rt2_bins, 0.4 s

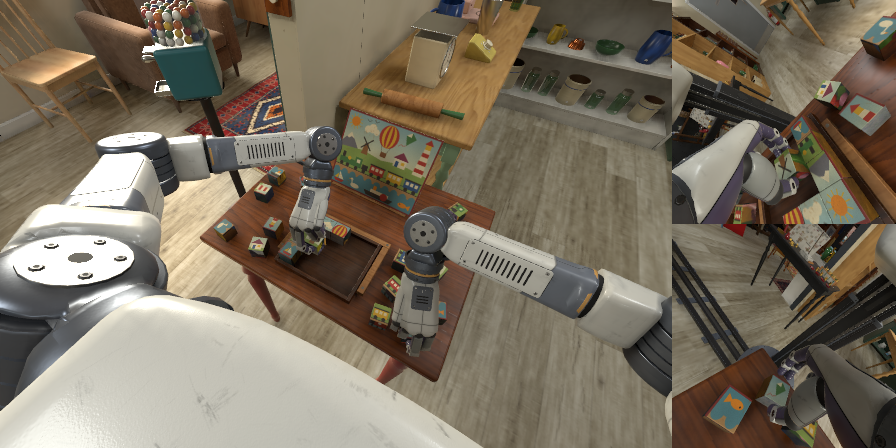R 336 -7 47, 0 0 -100, -91 -41 0, 45, tips 15 17 125, 24 76 126, 6 77 126, -10 40 66, -21 40 60. L 397 278 62, 0 -26 -97, 100 3 0, 33, tips 15 -22 124, 23 -70 126, 6 -70 125, -10 -43 56, -22 -41 51. Camera 112 39 629, 50 31 -81, 53 -85 0

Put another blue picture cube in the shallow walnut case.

0 128 128 122 128 128 128 201 128 129 127 128 126 127 128 127 127 128 128 128 128 128 128 128 131 113 128 128 128 205 127 130 129 129 126 128 129 126 129 128 128 128 128 128 128
